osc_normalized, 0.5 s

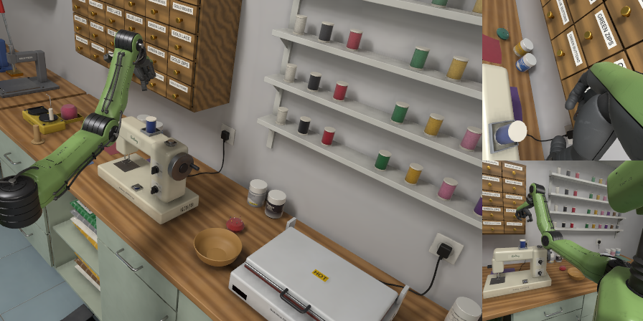R 636 -394 481, 6 -31 -95, 100 4 5, 25, tips 16 18 107, 17 73 108, 6 44 74, -10 40 67. Camera -728 -587 984, 86 -12 -49, -6 -99 13

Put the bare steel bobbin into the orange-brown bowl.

[-0.260, -0.340, -0.581, -0.505, 0.005, -0.020, 0.64, -0.002, -0.007, 0.004, -0.001, -0.002, 0.000, 0.000, 0.000, 0.000, 0.000, 0.000, 0.000]
